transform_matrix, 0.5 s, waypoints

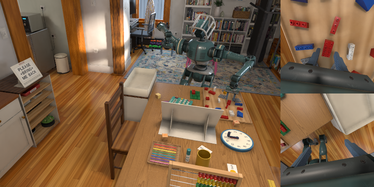R 321 -266 1054, 0 0 -100, 0 -100 0, 110. L 431 457 794, -1 0 -100, 5 -100 0, 45. Base. Camera 2262 609 1768, -74 -46 -49, -53 85 1
right matrix: 1.000 0.000 0.000 0.321 0.000 -1.000 0.000 -0.266 0.000 0.000 -1.000 1.054; gripper: 0.110
left matrix: 0.998 0.055 -0.006 0.431 0.055 -0.999 -0.001 0.457 -0.006 0.001 -1.000 0.794; gripper: 0.045
base: 0.000 0.000 0.000

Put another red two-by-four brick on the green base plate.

left matrix: 0.999 0.052 -0.006 0.433 0.052 -0.999 0.000 0.457 -0.006 0.000 -1.000 0.767
